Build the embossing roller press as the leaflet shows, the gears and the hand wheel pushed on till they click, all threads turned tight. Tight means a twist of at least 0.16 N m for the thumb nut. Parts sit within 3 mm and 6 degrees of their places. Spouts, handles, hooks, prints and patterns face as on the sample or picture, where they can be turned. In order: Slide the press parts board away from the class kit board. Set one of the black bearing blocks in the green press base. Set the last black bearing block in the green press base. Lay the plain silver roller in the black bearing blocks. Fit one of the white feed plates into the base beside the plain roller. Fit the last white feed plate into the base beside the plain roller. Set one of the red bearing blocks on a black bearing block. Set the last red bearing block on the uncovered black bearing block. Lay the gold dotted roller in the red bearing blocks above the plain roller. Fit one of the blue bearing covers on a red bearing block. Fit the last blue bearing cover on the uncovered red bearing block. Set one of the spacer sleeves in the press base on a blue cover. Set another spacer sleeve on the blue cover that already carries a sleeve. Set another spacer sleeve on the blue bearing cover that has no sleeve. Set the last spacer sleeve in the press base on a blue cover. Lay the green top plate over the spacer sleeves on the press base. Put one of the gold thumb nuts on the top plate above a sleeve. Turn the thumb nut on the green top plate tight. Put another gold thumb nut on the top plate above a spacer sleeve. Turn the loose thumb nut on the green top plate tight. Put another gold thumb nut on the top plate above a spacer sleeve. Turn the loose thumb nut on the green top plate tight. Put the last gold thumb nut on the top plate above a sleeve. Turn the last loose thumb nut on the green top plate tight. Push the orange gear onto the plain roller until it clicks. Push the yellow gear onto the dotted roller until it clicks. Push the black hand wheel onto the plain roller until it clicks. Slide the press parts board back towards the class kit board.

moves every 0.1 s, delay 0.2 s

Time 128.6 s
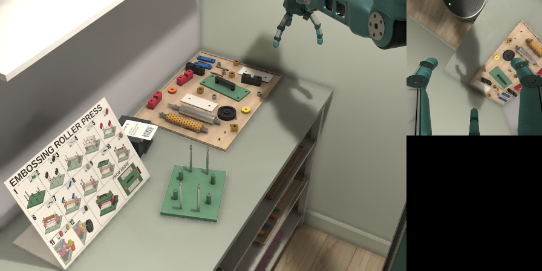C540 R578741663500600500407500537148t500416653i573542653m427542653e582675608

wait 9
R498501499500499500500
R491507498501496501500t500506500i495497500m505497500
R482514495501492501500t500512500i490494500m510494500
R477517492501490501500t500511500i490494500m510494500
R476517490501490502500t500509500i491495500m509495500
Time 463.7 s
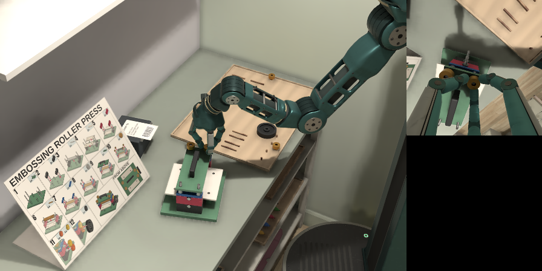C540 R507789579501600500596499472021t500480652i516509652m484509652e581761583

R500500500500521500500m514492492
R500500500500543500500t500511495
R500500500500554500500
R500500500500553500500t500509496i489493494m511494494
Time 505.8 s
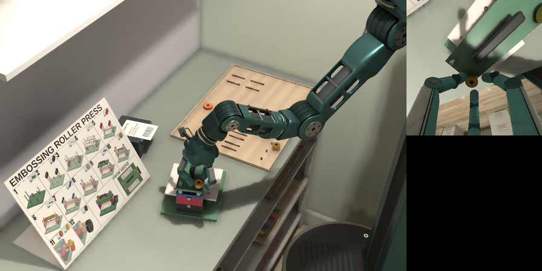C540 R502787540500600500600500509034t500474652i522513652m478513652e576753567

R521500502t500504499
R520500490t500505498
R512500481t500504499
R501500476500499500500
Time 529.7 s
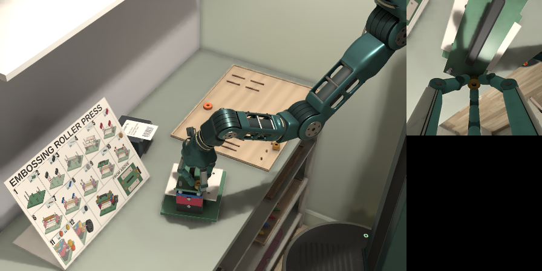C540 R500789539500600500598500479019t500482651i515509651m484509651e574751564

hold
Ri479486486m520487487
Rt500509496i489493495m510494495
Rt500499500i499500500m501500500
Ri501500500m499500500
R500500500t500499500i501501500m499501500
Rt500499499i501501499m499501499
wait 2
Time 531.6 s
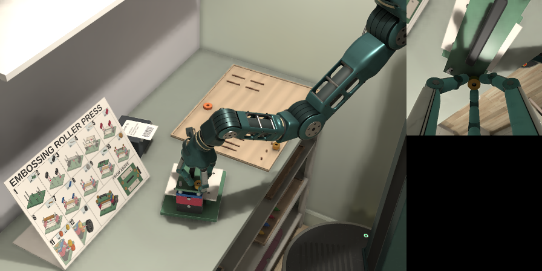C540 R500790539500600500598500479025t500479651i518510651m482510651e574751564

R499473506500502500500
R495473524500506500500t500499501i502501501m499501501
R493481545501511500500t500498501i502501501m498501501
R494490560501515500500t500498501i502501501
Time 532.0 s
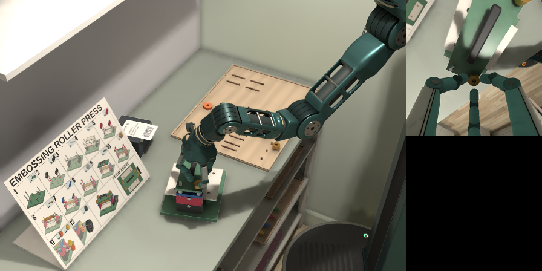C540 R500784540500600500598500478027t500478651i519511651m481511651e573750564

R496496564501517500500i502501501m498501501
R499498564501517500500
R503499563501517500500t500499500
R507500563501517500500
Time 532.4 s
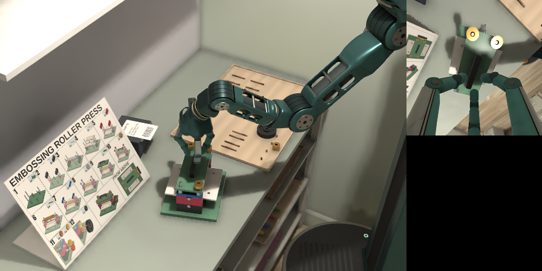C540 R497779562499600500591501460031t500476652i520512652m479512652e570750573

R510501563501517500500
R513501563501517500500
R516502562501518500500
R519501560501518501500
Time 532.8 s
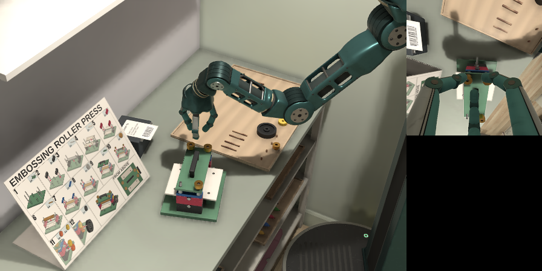C540 R499778589499600501579501438033t500475652i521512652m479512652e571753585

R523502559501518500500
R527502558501518500500
R530503556501518500500
R533503554501519500500
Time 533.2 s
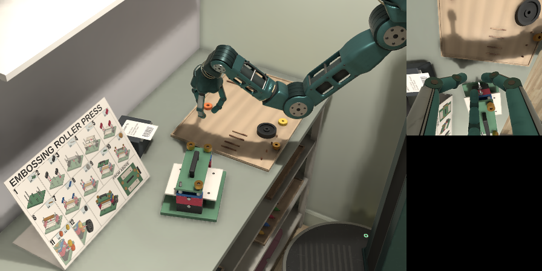C540 R506779615499600502560502420033t500475652i521512652m479512652e574756596

R536502552501519500500
R539502550501519500500
R542503548501519500500
R545504545501520500500
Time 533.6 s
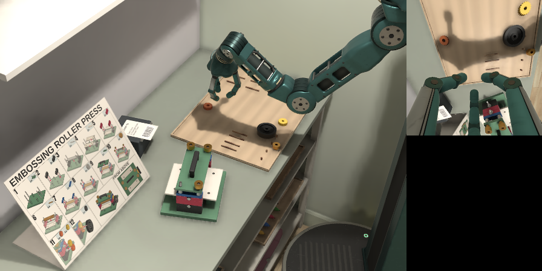C540 R520780638499600503536503407033t500475652i521512653m479512652e580760605

R547504542501520500500
R550504538501520500500
R553504535500520500500
R554505532500521500500
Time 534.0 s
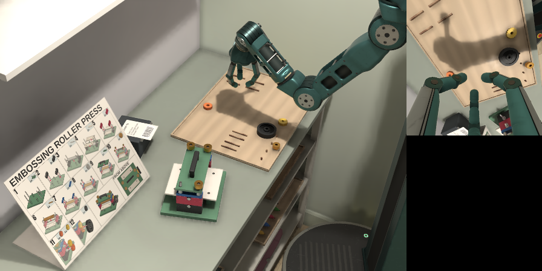C540 R538782658499600504508504400033t500475652i521512653m479512652e588763613

R556506528501521500500
R558507524501522500500
R560508520500522500500
R561509515500522500500
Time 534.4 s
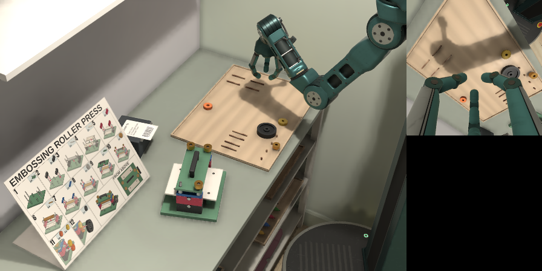C540 R557783671500600504482503402033t500475652i521512653m479512652e597766618

R561512510500522500500
R561516505500523499500
R559519500499523499500
R549523496499520500500
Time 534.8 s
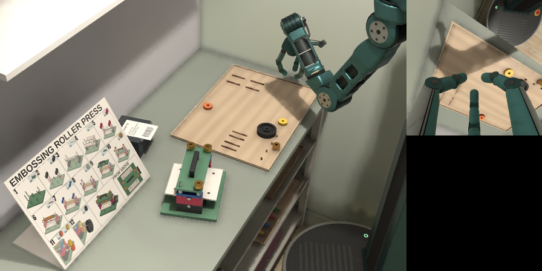C540 R586788679500600504448503414033t500475652i521512653m479512652e609769619

R538526493499516500500
R524526491498511500500
R512523491498506500500
R504515495
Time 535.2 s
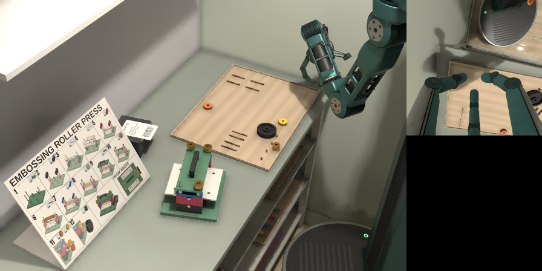C540 R605796679500600502427502431033t500475652i521512653m479512652e618773614

hold
R500500500500500500500
hold
B499500501
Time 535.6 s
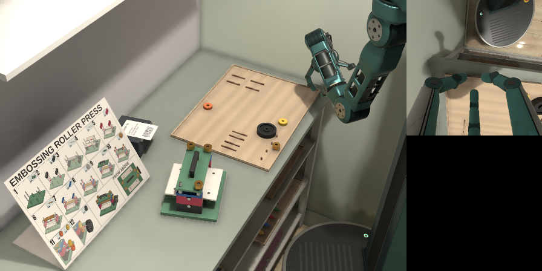C540 R610804676500600500422500437033t500475652i521512653m479512652e621774610

B493500511
B484500526
B478499537
R502499499 B480499534
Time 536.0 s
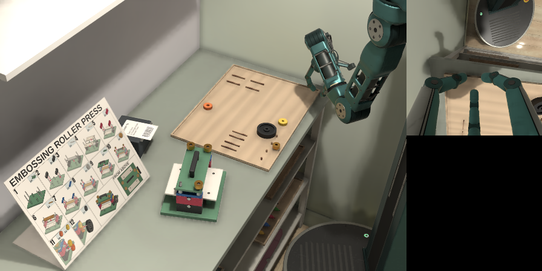C540 R610804675500600500423500436033t500475652i521512653m479512652e621774610

B488500519
hold
B500500500
R497501501 B499500502
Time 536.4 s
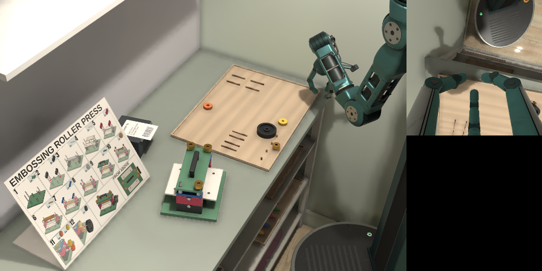C540 R611803671499600500429500430033t500475652i521512653m479512652e627774607

B497500505
B496500507
B495500509
B494500510
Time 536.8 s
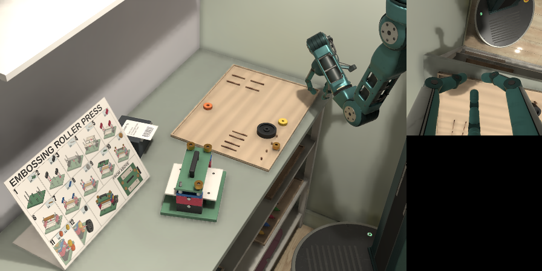C540 R610804671500600500429500429033t500475652i521512653m479512652e628774607

B493500511
B492500512
B492500514
B491500515
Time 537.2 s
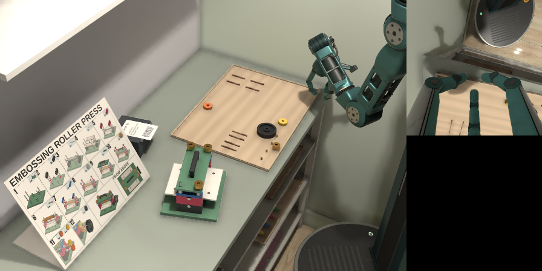C540 R610804670500600500431500427033t500475652i521512653m479512652e630774606

B491500515
B490500516
B490500517
B489500517
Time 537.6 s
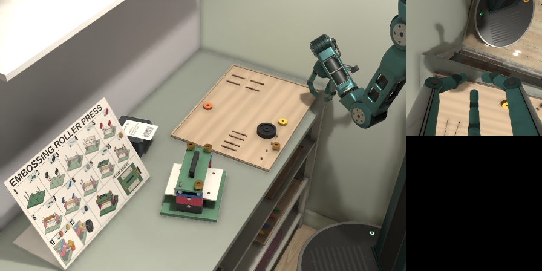C540 R611804668500600500435500424033t500475652i521512653m479512652e633774605

B489500518
B489500518
B489500518
B489500518
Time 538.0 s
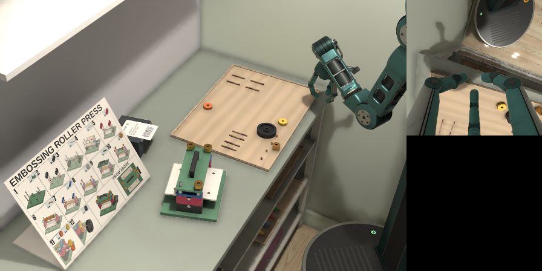C540 R612804666500600500439500421033t500475652i521512653m479512652e636774604

B489500519
B489500518
B489500517
B489500517
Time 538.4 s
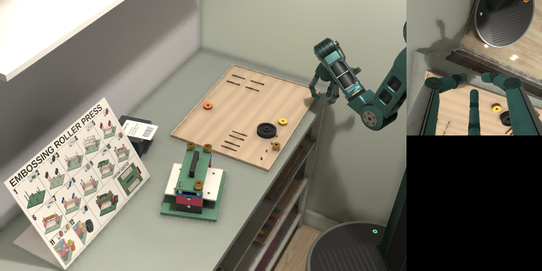C540 R612804663500600500443500418033t500475652i521512653m479512652e640774603

B490500517
B491500516
B491500514
B492500513
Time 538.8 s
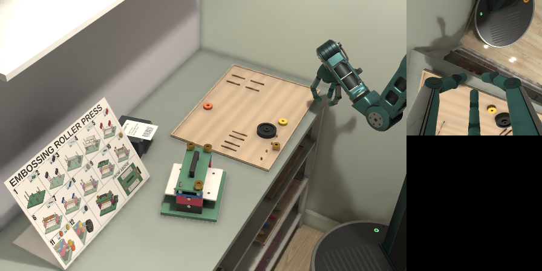C540 R613804661500600500447500415033t500475652i521512653m479512652e644774602

B492500512
B493500511
B494500510
B495500508
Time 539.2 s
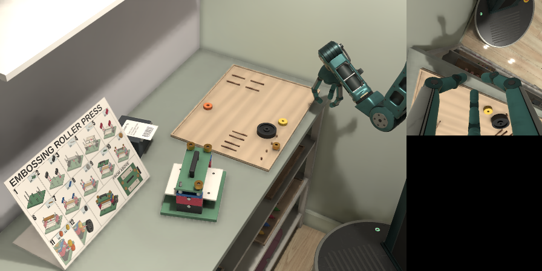C540 R614804659500600500450500414033t500475652i521512653m479512652e647774602

B496500506
B497500505
B498500504
hold
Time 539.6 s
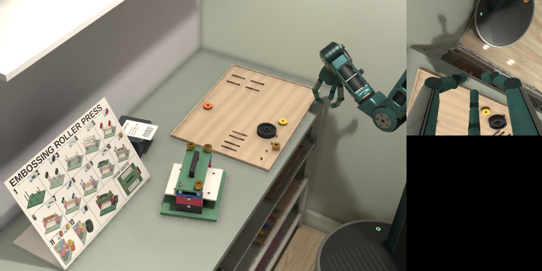C540 R614804658500600500452500412033t500475652i521512653m479512652e649774601

hold
hold
hold
hold
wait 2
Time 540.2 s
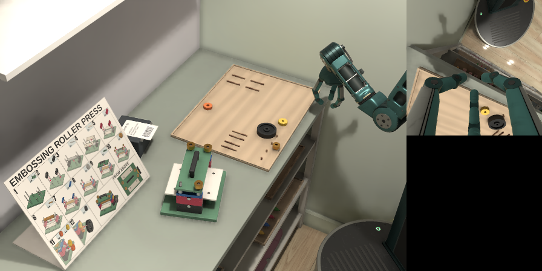C540 R614804658500600500453500412033t500475652i521512653m479512652e649774601

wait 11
R507500510
R514500520
R517500524
R516499520
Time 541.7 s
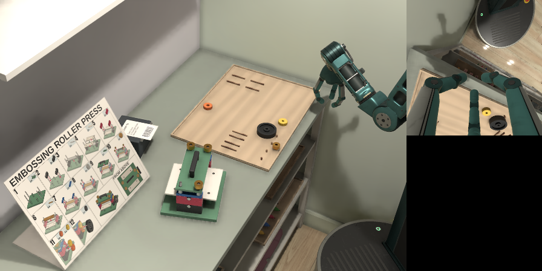C540 R616804661500600500452500412033t500475652i521512653m478512652e650774602

R510499511
R503500503
hold
hold
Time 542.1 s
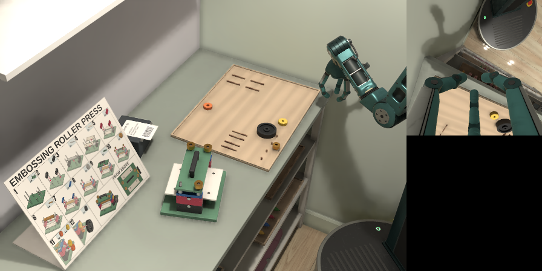C540 R621803668500600500452500412033t500475652i521512653m478512652e650773605

R500500500
B500500505
B501500515
B502500527
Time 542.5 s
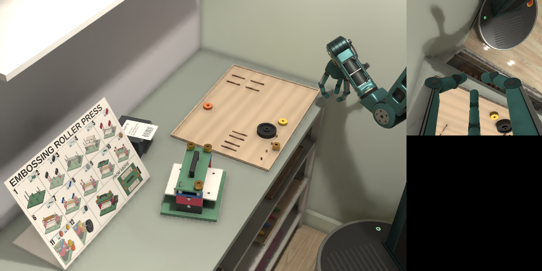C540 R621804668500600500453500412033t500475652i521512653m478512652e650773605

B503500537
R499500499 B503500547
B503500556
B504500564
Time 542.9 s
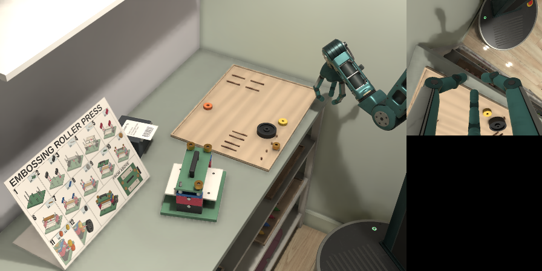C540 R614804662500600500460500408033t500475652i521512653m478512652e649773603

R500500499500499500500 B504500570
B505500575
B505500579
B505500582
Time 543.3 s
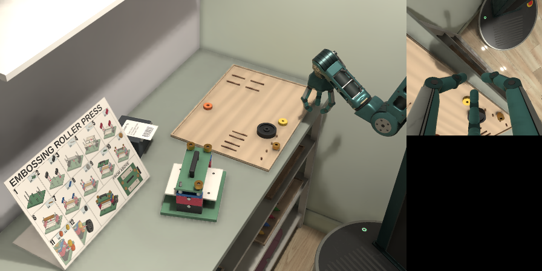C540 R603804649500600500476500403033t500475652i521512653m478512652e646773595

B505500583
B505500582
B506500581
B505500578
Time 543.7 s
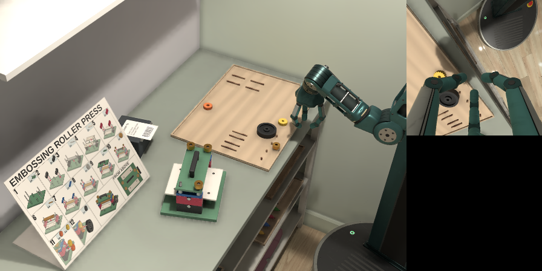C540 R589804625500600500503500400033t500475652i521512653m478512652e645773586

B505500572
B504500566
B504500558
B503500550
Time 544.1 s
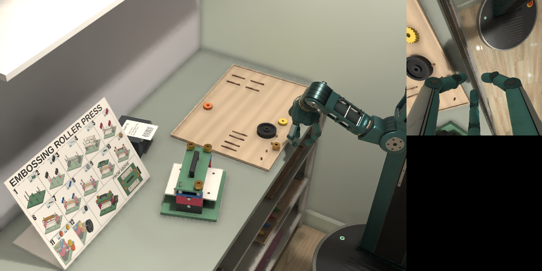C540 R583804605500600500522500402033t500475652i521512653m478512652e646773577

B503500541
R500500501 B502500530
B501500519
B501500508
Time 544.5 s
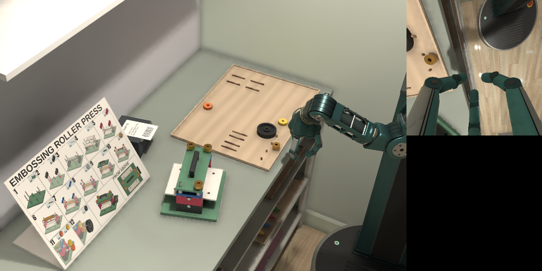C540 R581804588500600500538500407033t500475652i521512653m478512652e647773571

R500499501500501500500 B503500497
B508500485
B514500472
R499501499 B521499460
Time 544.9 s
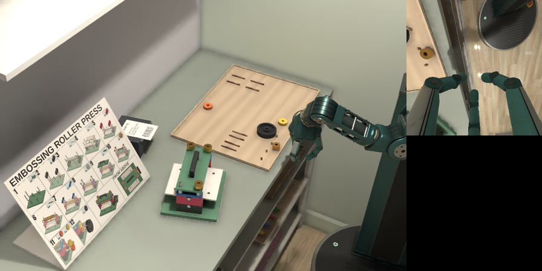C540 R580803586500600500538500408033t500475652i521512653m478512652e648773569

R499501499 B527499450
B532498442
B536498434
B539498427
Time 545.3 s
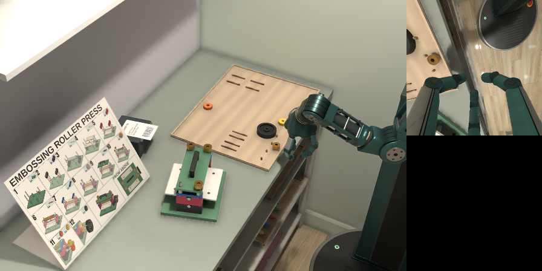C540 R577803590500600500527500404033t500475652i521512653m478512652e642773565

R500500501 B542497423
B543497419
B544497419
B543497420
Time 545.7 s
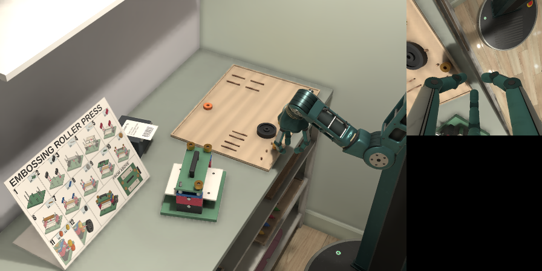C540 R572803597500600500505500400033t500475652i521512653m478512652e631773559

B542497422
B539497427
B536498434
R500500500 B532498441
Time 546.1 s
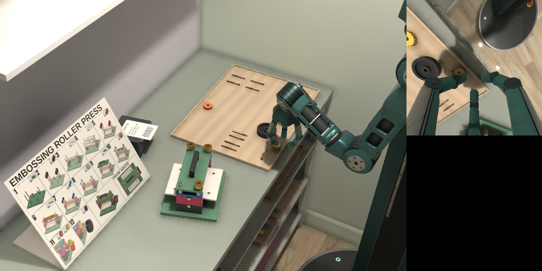C540 R569803604500600500485500401033t500475652i521512653m478512652e617773554

B527498450
B521499460
B515499473
B509499484
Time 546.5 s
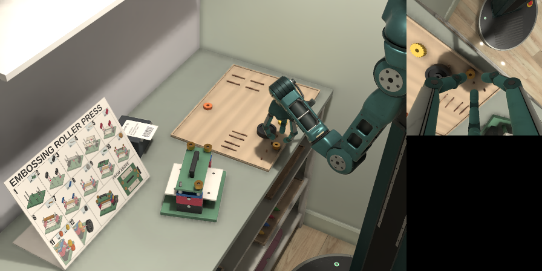C540 R567804611500600500466500406033t500475652i521512653m478512652e606773553

R500499500
hold
hold
hold
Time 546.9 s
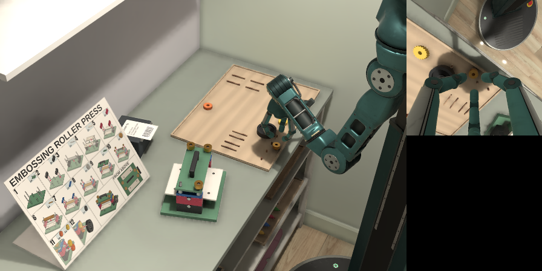C540 R566803612500600500462500407033t500475652i521512653m478512652e602773553

hold
R497508501 B500500500
R495516501
R497521501
